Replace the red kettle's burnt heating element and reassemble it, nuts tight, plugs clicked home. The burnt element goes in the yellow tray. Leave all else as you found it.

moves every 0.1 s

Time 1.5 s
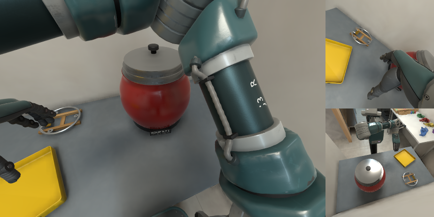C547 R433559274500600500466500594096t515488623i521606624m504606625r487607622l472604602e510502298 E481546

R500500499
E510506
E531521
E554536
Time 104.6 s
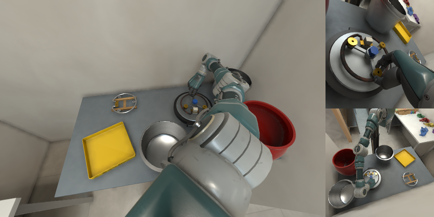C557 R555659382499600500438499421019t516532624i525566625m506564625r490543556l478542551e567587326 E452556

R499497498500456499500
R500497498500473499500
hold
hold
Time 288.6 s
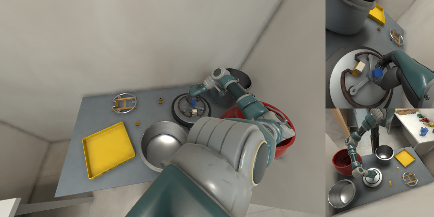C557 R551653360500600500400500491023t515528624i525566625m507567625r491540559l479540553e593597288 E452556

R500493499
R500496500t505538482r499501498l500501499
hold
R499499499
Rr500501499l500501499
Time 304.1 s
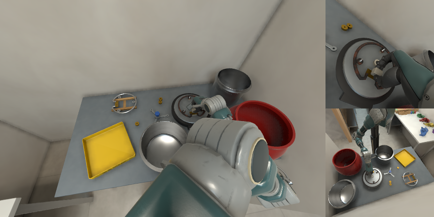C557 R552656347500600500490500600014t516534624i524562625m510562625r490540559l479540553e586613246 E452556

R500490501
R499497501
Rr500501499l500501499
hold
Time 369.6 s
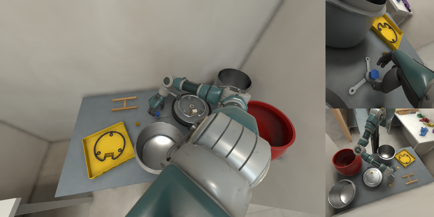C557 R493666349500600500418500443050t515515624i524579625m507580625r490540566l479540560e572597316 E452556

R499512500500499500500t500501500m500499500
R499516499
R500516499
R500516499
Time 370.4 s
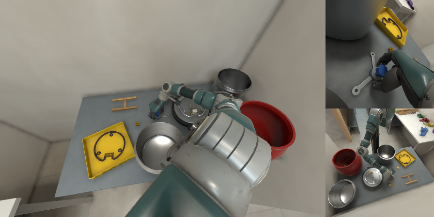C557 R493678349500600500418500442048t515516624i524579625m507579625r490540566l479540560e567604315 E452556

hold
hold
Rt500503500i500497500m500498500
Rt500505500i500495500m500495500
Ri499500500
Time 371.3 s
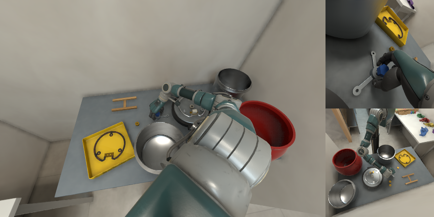C557 R493679349500600500418500442040t515520624i524578625m507571625r490540566l479540560e567604314 E452556

Rt500500499m500501500
Rt501516497i499493499m499494498r500500499l500500499
Rt503530492i499485498m499488496r500500497l500500497
Rt504538486i498481496m499482493
Rt503535486m499481492r500500497l501501497
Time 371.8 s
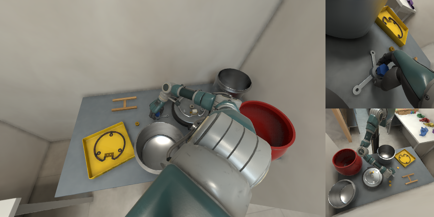C557 R493679349500600500418500442031t516526624i523574625m506571625r490540563l478540557e566604314 E452556

Rt503535486i499482496m499478492r500500497l501501498
Rl501501498
Rm500480492r500500497l500500498
Rt503535485l500500498
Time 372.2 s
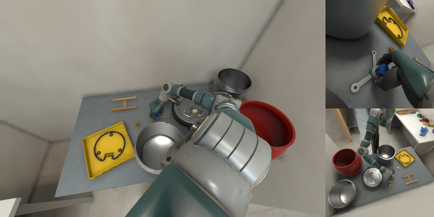C557 R493679349500600500418500442029t516526624i524572625m505569625r491540560l479541554e567604314 E452556

R500498499i498484496r500501497l500500498
R500492499
R500485499r499501498l500501498
R500479499
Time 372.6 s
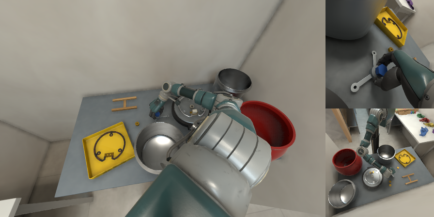C557 R493676349500600500418500442029t516527624i524573625m505569625r490541557l479541552e568603315 E452556

R501477498
R500477498t502535485r500502499
R500477499
R501473499
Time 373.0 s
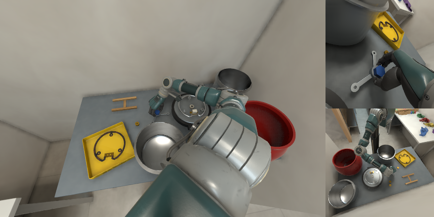C557 R493668349500600500418500442029t515527624i524573625m505569625r490543556l478542551e571598316 E452556

R503467499500501500500
R506457500500502500500
R510452500500503500500
R521457503500506500500
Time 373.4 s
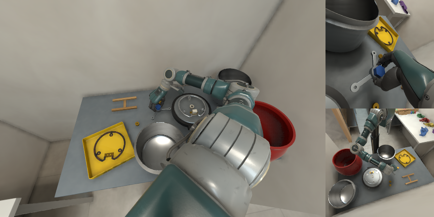C557 R495652350500600500417500444029t515527624i524573625m505569625r490543556l478542551e577589318 E452556

R531467504500508500500e528469491
R541479506500510500500e527495476
R548489507500512500500e525515465
R554495508500515500500e523518462
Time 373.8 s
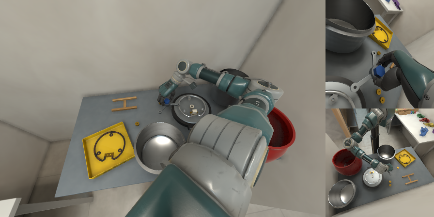C557 R511642352500600500410500456029t515527624i524573625m505569625r490543556l478542551e588584310 E452556

R556496509500515500500e520513464
R556496509500515500500e517509467
R556497509500515500500
R554499509500515499500
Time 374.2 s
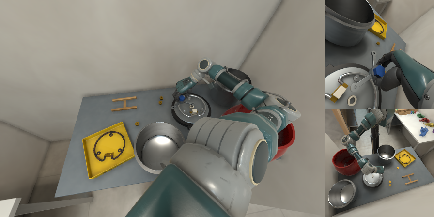C557 R533641357499600500403499476029t515527624i524573625m505569625r490543556l478542551e595588295 E452556

R551502508500514499500
R540509507500510499500
R525520504500507500500
R511525502
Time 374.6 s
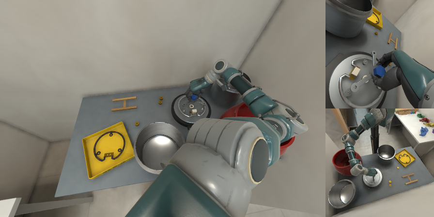C557 R550645360500600500400500491029t515527624i524573625m505569625r490543556l478542551e597591288 E452556

R503525500e497505502
R500517499500500499500
Rt501535486
R499501499
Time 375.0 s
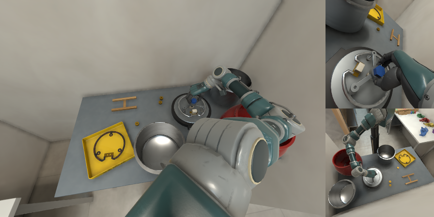C557 R551652360500600500400500493029t515527624i524573625m505569625r490543556l478542551e596592288 E452556

hold
hold
hold
R500500500501498500500
R500502501501496500500
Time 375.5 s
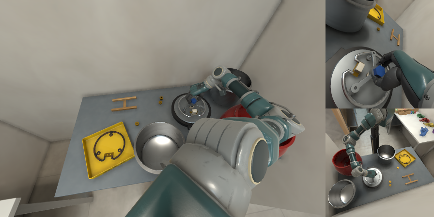C557 R551653360500600501400500492029t513527624i524572625m506569625r490543556l478542551e596592289 E452556

R500505501
R500506501500497500500
R500507500
R500506499
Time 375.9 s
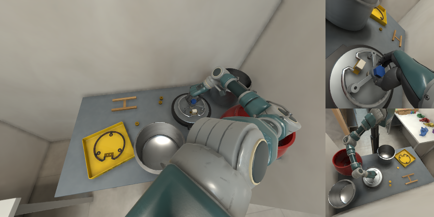C557 R551655361500600501401500487029t513527624i524572625m506569625r490543556l478542551e595593290 E452556

hold
Rt504534486i498483496
R499499499
hold
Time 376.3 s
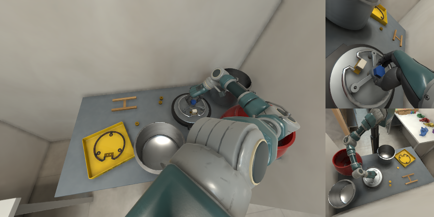C557 R551657361500600501401500487029t513527624i524572625m505569625r490543556l478542551e595593290 E452556

hold
R500502499
R500505499
R500507499
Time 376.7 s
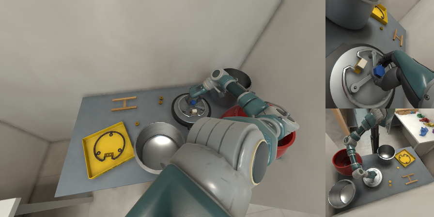C557 R551658361500600501401500487029t513527624i524572625m505569625r490543556l478542551e594594290 E452556

R499506499
R499503499
hold
hold
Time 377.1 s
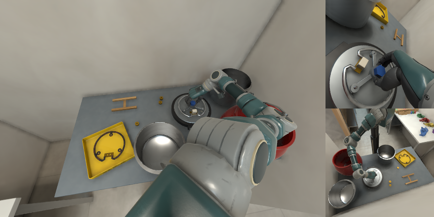C557 R551660361500600501401500487029t513527624i524572625m505569625r490543556l478542551e594595291 E452556

R500500499t502518494i499491498m500490496
Rt501500500i500499500m500499500
Rt500499500i500501500m500501500
Rt500499500i500502500m500501500
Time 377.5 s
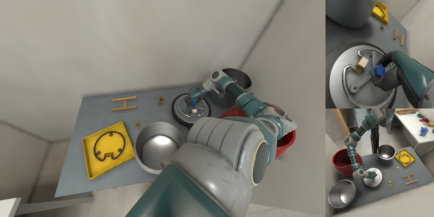C557 R551660361500600501401500487033t514524624i524574625m505571625r490543556l478542551e594595291 E452556

Rt500499500i500502500m500502500
Rt500498500i500502500m500502500
Rt500493500i500506500m500505500r500498504l500499501
Rt501494500r500499503l501498505
Ri500503500m501502500r500498507l500499504
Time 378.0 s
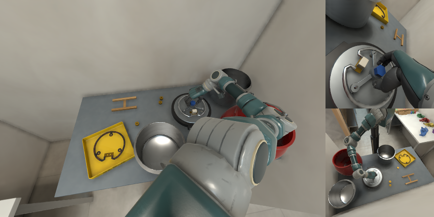C557 R551660361500600501401500487044t514519624i524580625m506576625r490542559l478540553e594595291 E452556

R499499499i500499500l500499503
R499495499i500497500r500500504l500500502
R499487499i500496500r500500502
R499480499i500496500r500500502l500500502
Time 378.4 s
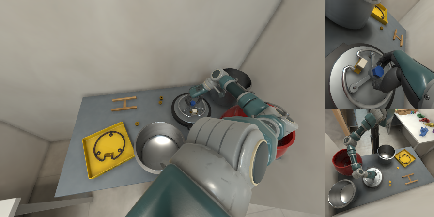C557 R551657361500600501401500487044t514518624i524577625m506576625r490541564l478540557e594594290 E452556

R499478498
R499482498t501505500i500496500m500494500l501499503
R498491497t501511500i500491500m500488500r500500501
R498500497t500511500i500488500m500488500
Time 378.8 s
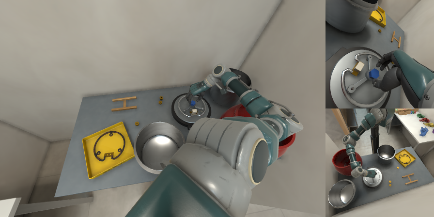C557 R551651360500600501401500487029t515525624i524569625m506567626r490541566l479539560e596592290 E452556

R499506498t500510500i500489500m500494500
R499508499t500502500i500495500m500495500
R499509499t500502500i500497500
R500511499t500502500e498500502
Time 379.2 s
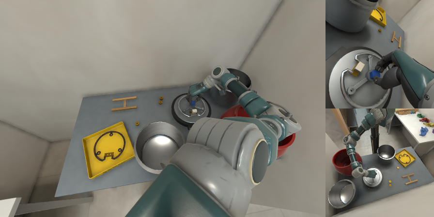C557 R550653361499600501401499487015t515530624i524560625m506560625r490541566l479539560e595593290 E452556

R502514499500500499500t500501500i500501500m500501500
R503516499t501516495i499492498m499493498r500500498l500501498
Rt504532486i497484494m499485493r500500497l500500497
Rt506540478i496479491m499481490
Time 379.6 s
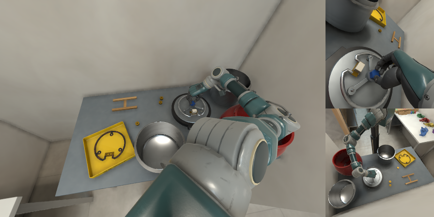C557 R551654362499600501401499487007t515533624i523560625m506549620r490541564l479539558e595593292 E452556

Rt505537481i496480492m499489494r500500497l501500497
Rt505532485i498482493m500499500r500500497
R501509501t505527488i500484495m501504503r500500498
R501500500t503511496i500495498m501514506r500500501l500500501
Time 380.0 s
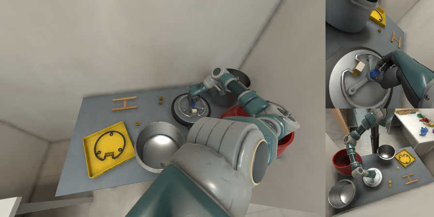C557 R551654362499600500401499488004t516535623i524561625m505546618r490540561l479539555e595593292 E452556

R500487498t500493500i500508500m501524507r500499503
R497472497t499484502i500511500m501524506l500500502
R484469494501496499500i500513501r500500502l500500502
R465482488501491499500i500506501r500500502e499492511
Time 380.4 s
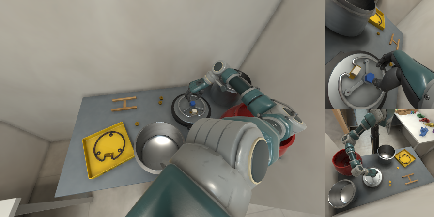C557 R547645359500600501401500484035t515522624i524573625m506572626r491540564l479539558e596591290 E452556

R450496485500488499500i500502500m500502500l500500502e494495518
R444502485500487500500e491496522
R444504485500487500500
R444504484500486500500
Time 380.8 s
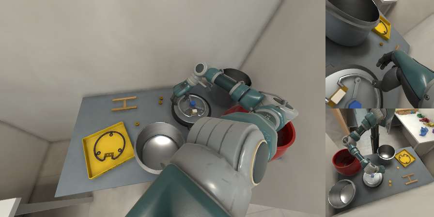C557 R525645353501600501406501466038t515520625i524573625m506573625r491540566l479539559e594588298 E452556

R444504484500487500500
R445505485500487501500
R446508485500487501500
R446511485499487501500
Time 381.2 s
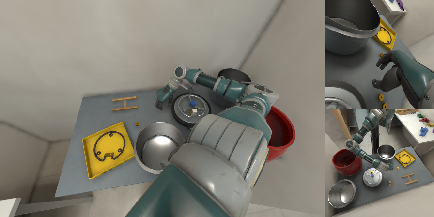C557 R503648347501600501414501449038t515520625i524573625m506573625r491540566l479539559e585587311 E452556

R446514485499487501500
R447516485500487501500
R447518484500488501500
R447518484500488500500
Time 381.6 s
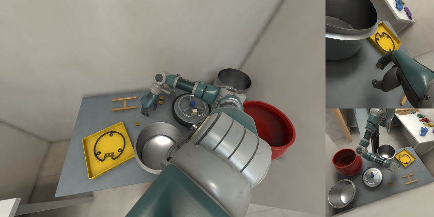C557 R481655341500600500424500434038t515520625i524573625m506573625r491540566l479539559e568598318 E452556

R448518484500487500500
R449518485500487500500
R458521487500490500500
R470524491500493501500
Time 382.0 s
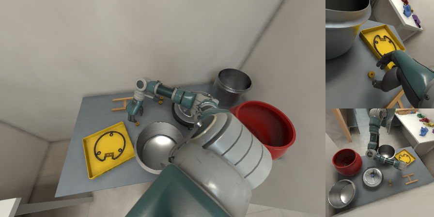C557 R462663336501600500436500423038t515520625i524573625m506573625r491540566l479539559e548609320 E452556

R484526494
R494525497501499501500
R499519499501500500500
hold
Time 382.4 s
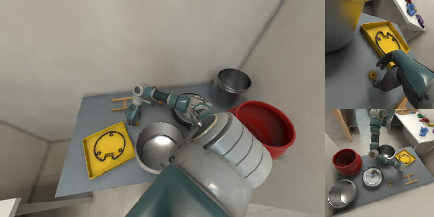C557 R459673335500600500438500422038t515520625i524573625m506573625r491540566l479539559e541613318 E452556

R500502499
hold
hold
R500506499t500501500i500499500m500499500
R500513499
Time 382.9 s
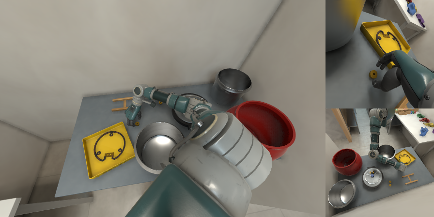C557 R459674335500600500438500422037t515521625i524573625m506573625r491540566l479539559e541613318 E452556

R501517498
R501515498
R501510499
R500503499
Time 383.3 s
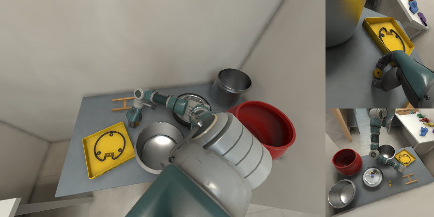C557 R459680335500600500438500422037t515521625i524573625m506572625r491540566l479539559e540615316 E452556

hold
Rt500504500i500498500m500497500
Rt500506500i500492500m500495500
Ri500490500m500495500
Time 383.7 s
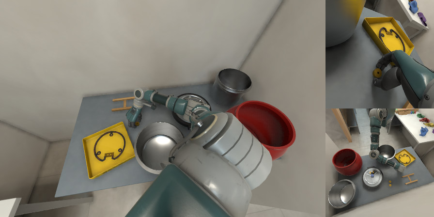C557 R459680335500600500438500422028t515525625i524568625m506569625r491540566l479539559e540615316 E452556

Rt500505500i500495500m500495500
Rt500505500i500496500m500495500
Rt501503499i500499499m500499499
Rt501508498i499495499m500498499r499501498l500500499
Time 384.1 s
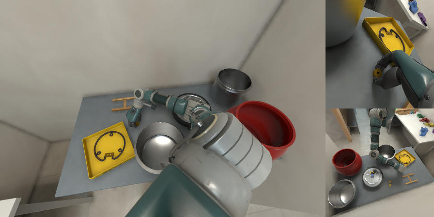C557 R459680335500600500438500422022t515528625i524565625m506565625r490540566l479539559e540615316 E452556

Rt502513496i499493498m500496498r500500497l500500497
Ri499492498m500495498r500500497l501500497
Rt501513496i499491497m500494498r500500497
Ri498490497r500500497l501501498
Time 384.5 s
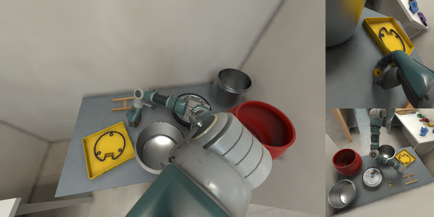C557 R459680335500600500438500422019t515529624i524564625m506563624r490540562l479539556e540615316 E452556

Rr500500497l500500498
Rr500500497l500500498
R500498499i499491498r500501497l500500498
R500491499
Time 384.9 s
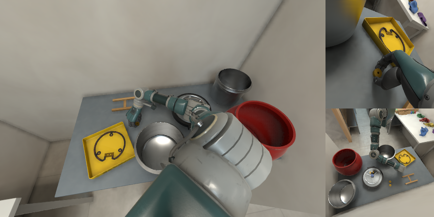C557 R459679335500600500438500422019t514529624i524564625m506563624r491540558l479540553e540615316 E452556

R500482499t502513497l500501498
R500474499r499501499
R501471498
R504471499500499500500
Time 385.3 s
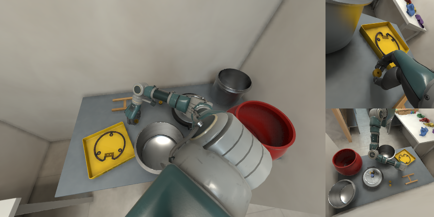C557 R459669335500600500438500422019t515529624i524564626m506563624r490541557l478541552e542612318 E452556

R510472501t502514496r500501499l500501499
R522476503500497500500
R534480505500496500500
R545484507500494500500
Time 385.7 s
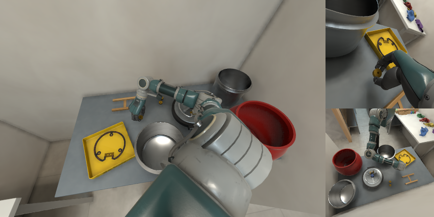C557 R470660337500600501441500419019t515529624i524564626m506563624r490542556l478542551e550607320 E452556

R550484508500492500500
R552483508499490500500
R551481508499489500500
R551480509500487499500
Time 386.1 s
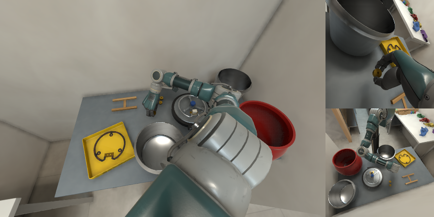C557 R491653341499600500453500411019t515529624i524564626m506563624r490542556l478542551e565598321 E452556

R550480508500485499500
R551482508500483499500
R552484508500480499500
R553488509500476500500
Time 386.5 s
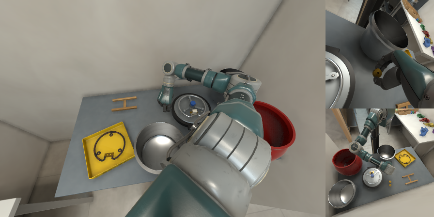C557 R512646345500600501478500402019t515529624i524564626m506563624r490542556l478542551e575584322 E452556

R553492509500474500500
R552494509500472499500
R549496508500472499500
R538505506500478499500
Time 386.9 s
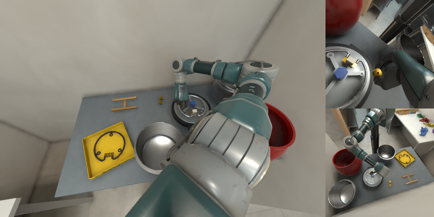C557 R532645349499600500516500401019t515529624i524564626m506563624r490542556l478542551e580571322 E452556

R526516503500485499500
R513522500
R504521499500497500500
R500514498t503513497i498491497m500496499r500501499
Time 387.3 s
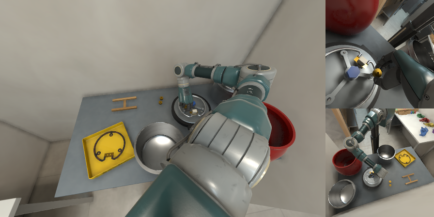C557 R537653350499600500526500403019t515529624i524564626m506563625r490542556l478542551e580574321 E452556

hold
hold
hold
R500504499
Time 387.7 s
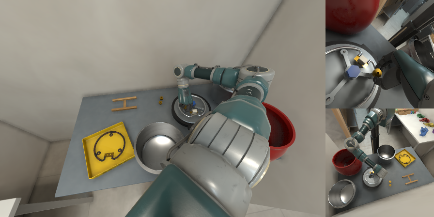C557 R537654350500600500526500403020t515529624i524564625m506563625r490543556l478542551e580575321 E452556

R498508500
R498510499
R499508499
R500505498
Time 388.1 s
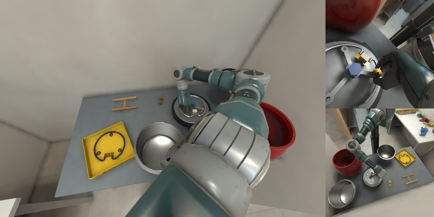C557 R536657350500600500526500403019t516529624i524564625m506562625r490543556l478542551e579579321 E452556

hold
hold
R500503499500510500500t501517495i499490497m499496498
R500504498500521500500t502520493i498488496m499494497
